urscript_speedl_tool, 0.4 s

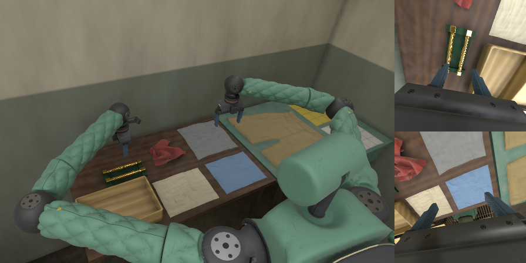R 208 792 1099, 0 100 0, 94 0 35, 110. L -278 891 966, 0 100 0, 48 0 -88, 52. Camera 1073, 5 62 79, 100 -7 0

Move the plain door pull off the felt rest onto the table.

speedl(in_tool([0.000, 0.001, 0.045, 0.00, 0.00, 0.00]), a=5) # right
rq_move(0) # right
speedl(in_tool([0.001, -0.002, 0.045, 0.00, 0.00, 0.00]), a=5) # left
rq_move(134) # left
